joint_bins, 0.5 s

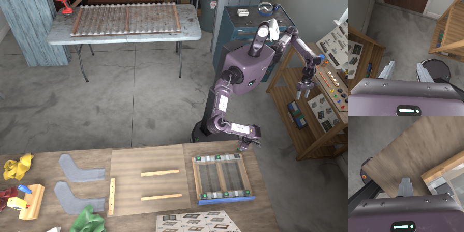R joints 71 53 -104 110 -66 -20 114, 371 -212 24, -1 0 -100, 50 -87 0, 0. L joints 90 111 -95 132 -64 -4 90, 356 388 203, 35 -12 -93, -34 -94 -1, 62. Torso joints 788. Base. Camera 636 -1026 1404, -47 34 -82, 57 82 2

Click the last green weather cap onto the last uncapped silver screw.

129 132 129 132 126 128 129 0 128 128 128 128 128 128 128 144 128 128 128 128
